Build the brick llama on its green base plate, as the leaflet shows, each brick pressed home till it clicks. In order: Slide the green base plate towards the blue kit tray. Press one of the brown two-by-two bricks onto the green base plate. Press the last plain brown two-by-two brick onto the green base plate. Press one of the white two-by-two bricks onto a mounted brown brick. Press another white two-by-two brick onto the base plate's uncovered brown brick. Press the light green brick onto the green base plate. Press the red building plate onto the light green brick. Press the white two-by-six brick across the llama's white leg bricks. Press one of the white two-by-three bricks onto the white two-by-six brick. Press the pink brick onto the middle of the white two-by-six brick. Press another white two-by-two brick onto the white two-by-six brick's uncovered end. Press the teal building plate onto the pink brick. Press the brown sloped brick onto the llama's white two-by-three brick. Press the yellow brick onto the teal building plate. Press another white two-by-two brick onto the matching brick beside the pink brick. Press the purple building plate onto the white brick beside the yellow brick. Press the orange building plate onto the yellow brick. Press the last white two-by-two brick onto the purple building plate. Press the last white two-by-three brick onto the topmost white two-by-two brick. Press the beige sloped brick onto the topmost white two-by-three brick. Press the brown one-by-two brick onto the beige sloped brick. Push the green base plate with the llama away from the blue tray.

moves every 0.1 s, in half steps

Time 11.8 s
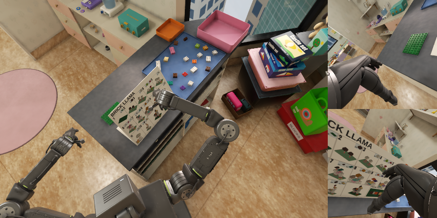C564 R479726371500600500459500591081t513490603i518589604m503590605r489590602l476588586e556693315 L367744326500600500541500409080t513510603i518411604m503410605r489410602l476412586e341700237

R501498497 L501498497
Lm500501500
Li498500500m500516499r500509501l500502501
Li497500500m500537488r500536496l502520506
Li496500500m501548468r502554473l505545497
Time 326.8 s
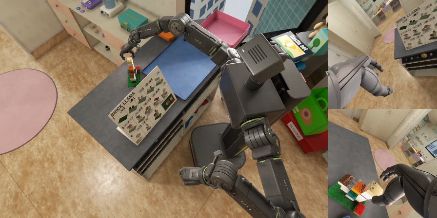C564 R426743468500600500400500491050t513508604i520571605m505571605r492534555l482533550e512666449 L514700271500600500599500489030t513490604i512431605m505463563r492466555l483468550e593687228

R500528504
hold
R501512502500502500500
hold
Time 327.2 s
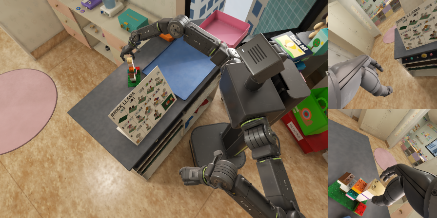C564 R426747469500600500400500492050t513508604i520571605m505571605r492534555l482533550e511669450 L514700272500600500599500489030t513490604i512431605m505463563r492466555l483468550e593687228

hold
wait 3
R502492499t500506500i500495500m500495500
R503488501
R503484507i500495500m500495500
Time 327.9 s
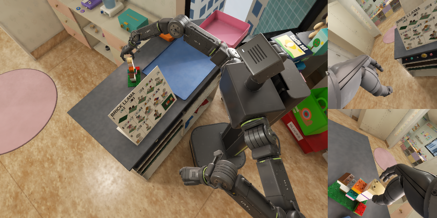C564 R426746469500600500400500492043t513512604i520567605m505567605r492534555l482533550e511669449 L514700272500600500599500489030t513490604i512431605m505463563r492466555l483468550e593687228

R504486514t500504500i500495500m500495500
R504492520t500504500i500495500m500495500
R505500522i500495500m500495500
R504504516t500503500i500495500m500495500
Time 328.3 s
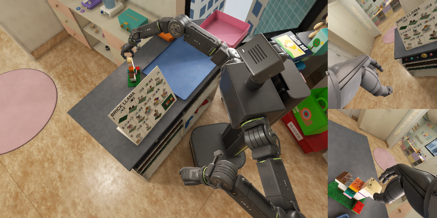C564 R426745471500600500400500492033t513516604i520561605m505562605r492534555l482533550e511669450 L514700271500600500599500489030t513490604i512431605m505463563r492466555l483468550e593687228

R503504507t500504500i500495500m500495500
Ri500494500m500495500
R502502499t500504500i500494500m500495500
R502502499t500504500i500494500m500495500
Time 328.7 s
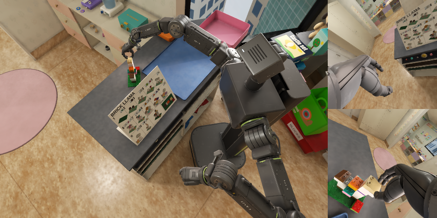C564 R426745472500600500400500492023t513520604i520555606m505556605r492534555l482533550e511670451 L514700272500600500599500489030t513490604i512431605m505463563r492466555l483468550e593687228

R502502499i500494500m500495500
R503502501t500504500i500494500m500495500
R504504500t499504500i500494500m500495500
Rt499504500i500494500m500495500
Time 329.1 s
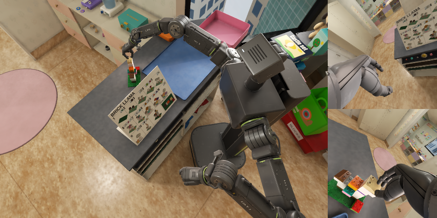C564 R426746473500600500400500492012t513524604i520548606m505550605r492534555l482533550e511671451 L514700272500600500599500489030t513490604i512431605m505463563r492466555l483468550e593687228

R504506498t500504500i500494500m500495500
R502510499t500504500m500495500
R502514499t500505500m500495500
R502518499t500505500
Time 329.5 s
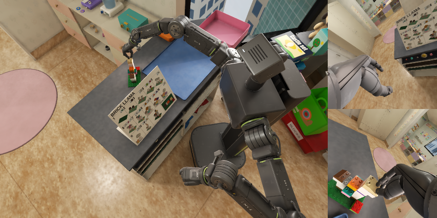C564 R426746472500600500400500492001t513529604i520542605m505544605r492534555l482533550e511671451 L514700271500600500599500489030t513490604i512431605m505463563r492466555l483468550e593687228

R504520500t500505500
R504522500t500505500
R504524500t500505500
Rt500503499i500499500m500498499
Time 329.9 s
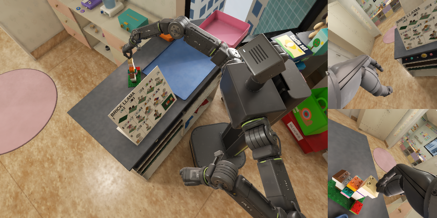C564 R426747472499600500400499493000t512533605i519540605m505542605r492534555l482533550e511672451 L514700271500600500599500489030t513490604i512431605m505463563r492466555l483468550e593687228

Rt501505498r500500498l500500499
Rt501504498
Rt501506498m500498499r500500498l500500498
Rr500500498
Rr500500498l501501498
hold
Rr500500499l500501499
R507514501t501503499i500502500m500501499
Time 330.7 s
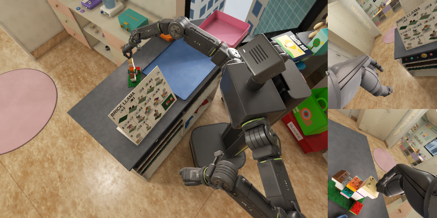C564 R426747472499600500400499493000t512533604i519539605m506541605r492534552l482534547e511672451 L514700271500600500599500489030t513490604i512431605m505463563r492466555l483468550e593687228

R507502501t501494500i502511502m500510501r500500501l500500501
R505488502t500484500i502520501m500517500r500499502l500499502
R505470502t500481500i501522501m500521500r500500504l501499503
R518452512500502500500i500521500m500515500r500500502
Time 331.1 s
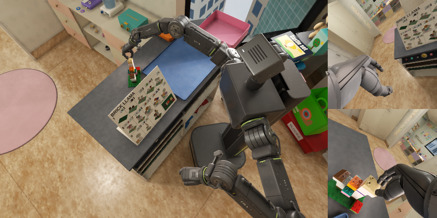C564 R426745473500600500400500492022t512522605i521555606m506556605r492534554l482533548e511670451 L514700272500600500599500489030t513490604i512431605m505463563r492466555l483468550e593687228

R550438531500510500500r500500502
R582444554500518500500i499504500l500500501
R609466573500528500500
R622494583500534500500i500499500
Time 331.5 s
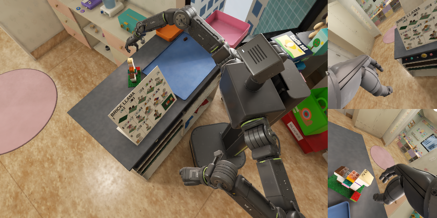C564 R437737480499600500400499501038t512514604i520565606m506564605r492534555l482533550e520658455 L514700271500600500599500489030t513490604i512431605m505463563r492466555l483468550e593687228

R626512588499542498500
R626522588501546497500
R626526588501548497500
R626528586501548497500
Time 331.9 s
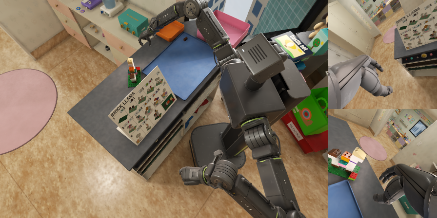C564 R457739495499600500403499526038t512514604i520565605m506564605r492534556l482533550e533651462 L514700272500600500599500489030t513490604i512431605m505463563r492466555l483468550e593687228

R627530585499550498500
R628530587499548498500
R626530588501546497500
R626530586501542497500
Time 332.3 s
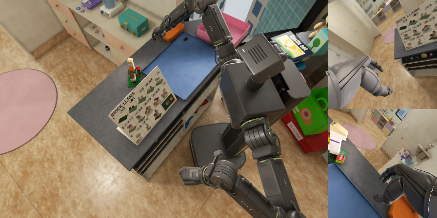C564 R478744509499600499414500551038t512514604i520565605m506564605r492534556l482533550e543649467 L514700272500600500599500489030t513490604i512431605m505463563r492466555l483468550e593687228

R623530585501538497500
R607526574501530497500
R583520558502522499500
R554512536
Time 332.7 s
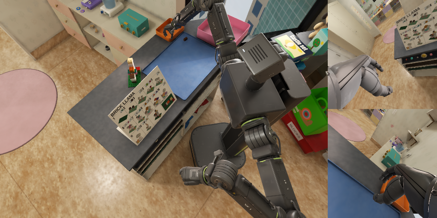C564 R496749522500600499425500566038t512514604i520565605m506564605r492534556l482533550e552651472 L514700272500600500599500489030t513490604i512431605m505463563r492466555l483468550e593687228

R529506518
hold
hold
hold
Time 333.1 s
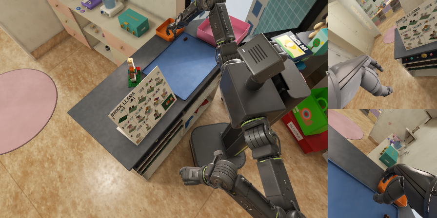C564 R500750524500600500427500568038t512514604i520565605m506564605r492534556l482533550e554652473 L514700272500600500599500489030t513490604i512431605m505463563r492466555l483468550e593686228

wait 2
R502492506501502502500
R503482516504502505500
R504470531510502509500
R508460544515504511500
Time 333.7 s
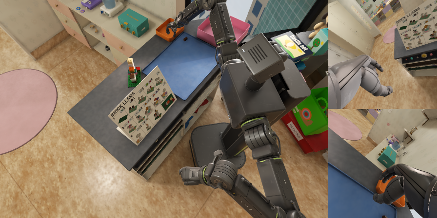C564 R500748526498600502427497569038t512514604i520565605m506564605r492534556l482533550e556652473 L514700272500600500599500489030t513490604i512431605m505463563r492466555l483468550e593686228

R516450558519506514500
R523442570521508515500
R534440579524510516500e567510515
R547442584526514515500e577518517
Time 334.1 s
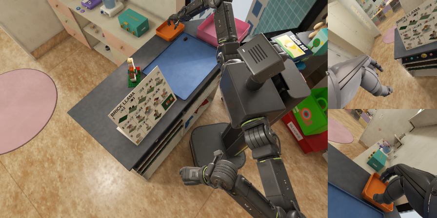C564 R503739538490598514431483570038t512514604i520565605m506564605r492534556l482533550e564652475 L514700272500600500599500489030t513490604i512431605m505463563r492466555l483468550e593687228

R561450587525518513500e584528519
R574462588524520510500e587540520
R583480582519522505500e585552520
R590502575513524501500e580562520
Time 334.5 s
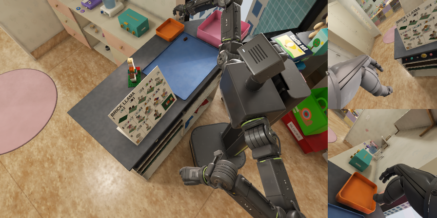C564 R514731553486595529440469574038t512514604i520565605m506564605r492534556l482533550e578658478 L514700272500600500599500489030t513490604i512431605m505463563r492466555l483468550e593687228

R591524561507524497500e574568516
R585544546499522494500e565578516
R574564531492518491500e554586514
R560578514486512488500e544590512
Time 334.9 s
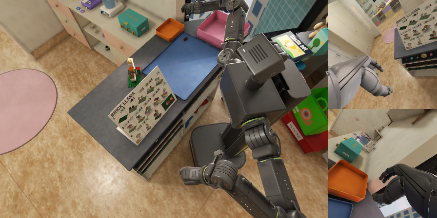C564 R529738563492595531450469581038t512514604i520565605m506564605r492534556l482533550e590670481 L514700272500600500599500489030t513490604i512431605m505463563r492466555l483468550e593687228

R543588499482506488500e534594509
R526592485478500490500e523592508
R506590473475496491500e509586507
R491586465475490493500e502578504 Le502500499
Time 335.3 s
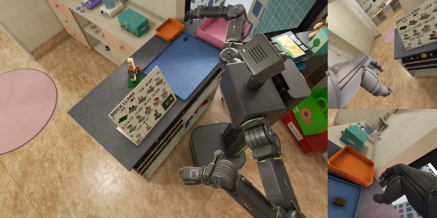C564 R535753561499598520450482585038t512514604i520565605m506564605r492534556l482533550e595686483 L514700272500600500599500489030t513490604i512431605m505463563r492466555l483468550e593687228

R479576461476486495500e493572503
R474566459479484496500e493560499
R470552461480484498500e490552498
R472542464484486498500e486542502
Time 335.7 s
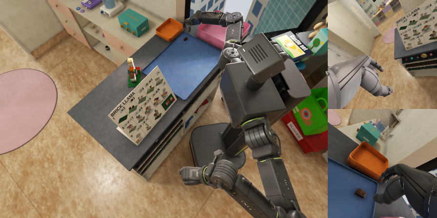C564 R531766554500600506443495582038t512514604i520565605m506564605r492534556l482533550e594697483 L514700272500600500599500489030t513490604i512431605m505463563r492466555l483468550e593686228

R475530472487488501500e487532501
R483518481492490501500e493522499
R491508489
hold
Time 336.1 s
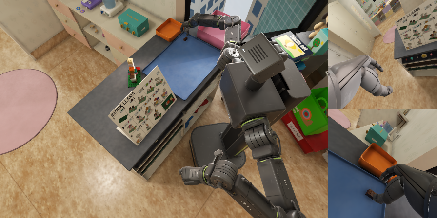C564 R527770550500600501438499578038t512514604i520565605m506564605r492534556l482533550e592701483 L514700272500600500599500489030t513490604i512431605m505463563r492466555l483468550e593686228

hold
hold
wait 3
R510524509
R518548516499498498500
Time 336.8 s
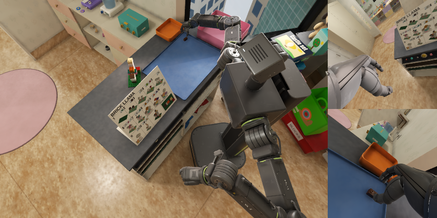C564 R528772551500600500437500578038t512514604i520565605m506564605r492534556l482533550e592702483 L514700272500600500599500489030t513490604i512431605m505463563r492466555l483468550e593686228

R518572516
R511578511
R504564505
R502540499
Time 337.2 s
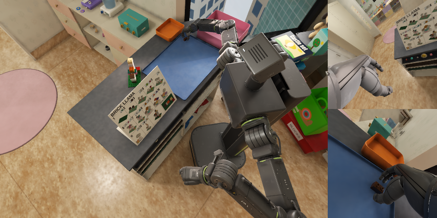C564 R529784553500600499436501577038t512514604i520565605m506564605r492534556l482533550e587708483 L514700272500600500599500489030t513490604i512431605m505463563r492466555l483468550e593686228

hold
hold
R502500499
hold
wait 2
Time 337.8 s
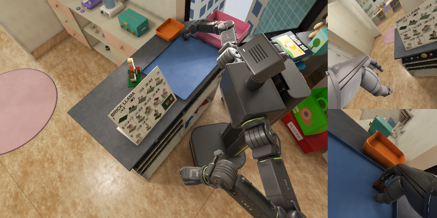C564 R529786552501600500437501577038t512514604i520565605m506564605r492534556l482533550e586709482 L514700272500600500599500489030t513490604i512431605m505463563r492466555l483468550e593686228

Rt500505500i500495500m500495500
hold
Ri500495500m500495500
Rt500504500i500495500m500495500
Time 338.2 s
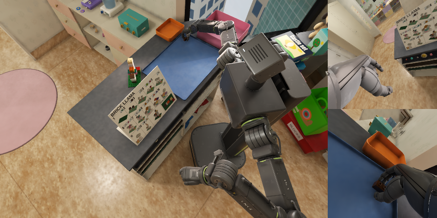C564 R529786552501600500437500577028t512518604i520559605m506559605r492534556l482533550e586709482 L514700272500600500599500489030t513490604i512431605m505463563r492466555l483468550e593686228

Rt500504500i500495500m500495500
Ri500495500m500495500
Rt500504500i500495500m500495500
Rt500504500i500495500m500495500
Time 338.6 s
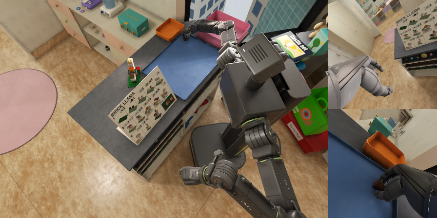C564 R529786552501600500437501577018t512522604i520553605m506553605r492534556l482533550e586709482 L514700272500600500599500489030t513490604i512431605m505463563r492466555l483468550e593686228

Rt500504500i500495500m500495500
Rt500504500i500495500m500494500
Rt500499500i500495500m500494500
Rt500504499i500498499m499498499
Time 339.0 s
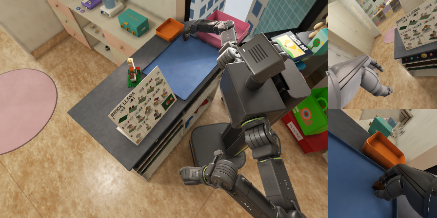C564 R529786552501600500437500577013t512523605i520549606m506548606r492534556l482533550e586709482 L514700272500600500599500489030t513490604i512431605m505463563r492466555l483468550e593686228

Rt501513496i499496498m499495497r500500498l500500498
Rt502522492i498494496m499493495
Rt503522492i498492497m500491495r500500497l501500498
Rt502521493i498490497l501500498
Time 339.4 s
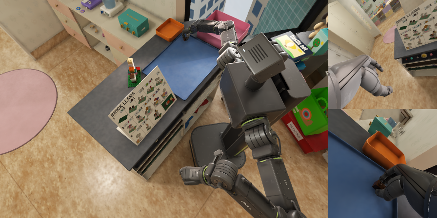C564 R529786552501600500437501577011t513526604i520550605m506549605r492534553l483533548e586709482 L514700272500600500599500489030t513490604i512431605m505463563r492466555l483468550e593686228

Rt502519493m499490495r500500498
Ri498489496r500500498l500500498
Rr500500498l500500498
hold
Ri499490496r500500498l500500498
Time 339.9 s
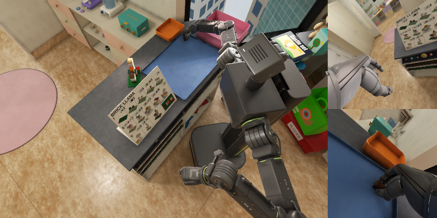C564 R529786552501600500437500577010t513526604i519549605m505549605r492533551l483533546e586709482 L514700272500600500599500489030t513490604i512431605m505463563r492466555l483468550e593686228

hold
hold
Rt501520493r499501498l500501499
hold
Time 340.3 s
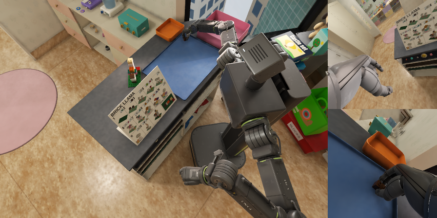C564 R529786552501600500437500577010t513526604i520549605m505549605r492534549l482533544e586709482 L514700272500600500599500489030t513490604i512431605m505463563r492466555l483468550e593686228

hold
R500480500
R500456500
R501414497
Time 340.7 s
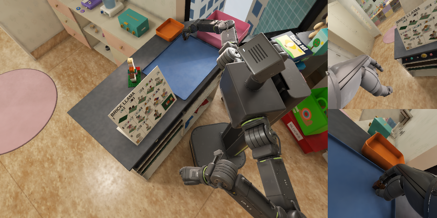C564 R529783553501600500437501577010t512526604i520549605m505549605r491534548l482534544e587708483 L514700272500600500599500489030t513490604i512431605m505463563r492466555l483468550e593686228

R498382494
R472364481e537446500
R442366466
R407390444
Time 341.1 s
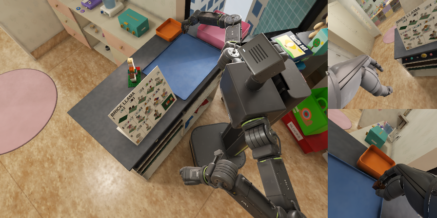C564 R526763550500600500437500577010t512526604i520549605m505549605r491534548l482534544e592699483 L514700272500600500599500489030t513490604i512431605m505463563r492466555l483468550e593687228

R381418429
R364442421498504501500
R361454418498510501500
R358458417498516501500
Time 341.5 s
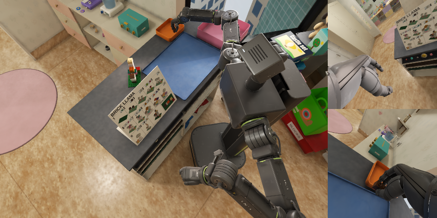C564 R504751538501600500439501579010t512526604i520549605m505549605r491534548l482534544e584693485 L514700272500600500599500489030t513490604i512431605m505463563r492466555l483468550e593687228

R359458414500520500500
R361458413500524500500
R364458410500526500500
R371462401500528500500
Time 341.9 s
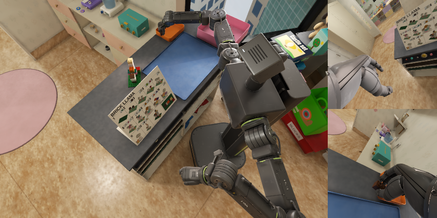C564 R480744524501600499450501586010t512526604i520549605m505549605r491534548l482534544e566692486 L514700272500600500599500489030t513490604i512431605m505463563r492466555l483468550e593687228

R381466390500530500500
R391472377500532500500e380490468
R399476369500532500500e380478458 Le502498499
R409480373500530500500e383456450 Le498498501
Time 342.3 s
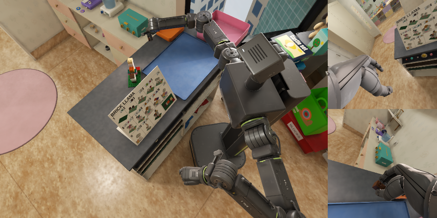C564 R461740504501600499466501594010t512526604i520549605m505549605r491534548l482534544e545690481 L514700272500600500599500489030t513490604i512431605m505463563r492466555l483468550e593686228

R419480387500526500500e387438439
R423476396503524501500e391428427
R418478394502524499500e384434406
R405484388500524500500e374456382
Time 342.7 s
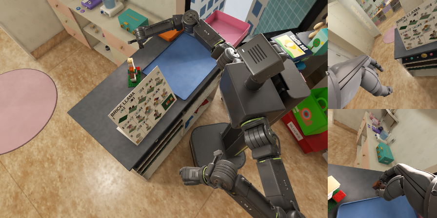C564 R446737485500600499481501598010t512526604i520549605m505549605r491534548l482534544e526680469 L514700272500600500599500489030t513490604i512431605m505463563r492466555l483468550e593687228

R394496389500522500500e372488361
R399510400500518500500e387518357
R425522425
R457528455
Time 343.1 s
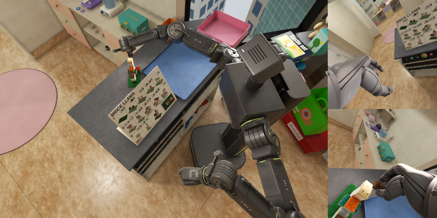C564 R429737468501600499492501600010t512526604i520549605m505549605r491534548l482534544e506680447 L514700271500600500599500489030t513490604i512431605m505463563r492466555l483468550e593686228

hold
R498510496
hold
R503502501501500502500
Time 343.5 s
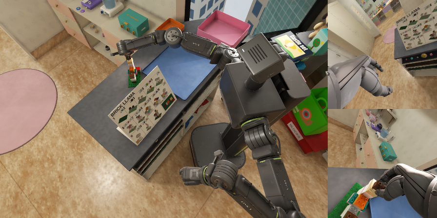C564 R427740466501600499492501600010t512526604i520549605m505549605r491534548l482534544e504682443 L514700272500600500599500489030t513490604i512431605m505463563r492466555l483468550e593687228

hold
R503500501t503520493i498490496r500501499l500501499
hold
hold
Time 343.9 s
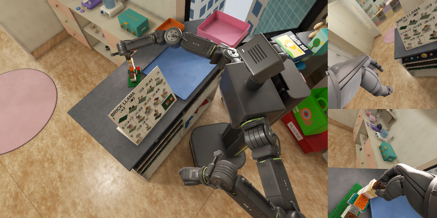C564 R427740466500600499492501600010t512526604i520549605m505549605r491535547l482535543e504682443 L514700271500600500599500489030t513490604i512431605m505463563r492466555l483468550e593686228

hold
hold
R503504497503498501500
R506510493504498505500
R506514493
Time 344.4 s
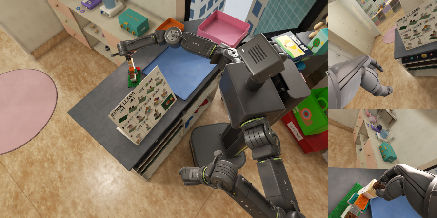C564 R427741465499600501492499600010t512526604i520549605m505549605r492535547l482535543e504682444 L514700271500600500599500489030t513490604i512431605m505463563r492466555l483468550e593686228

R506516498
R504514500
R503512501
R503508501
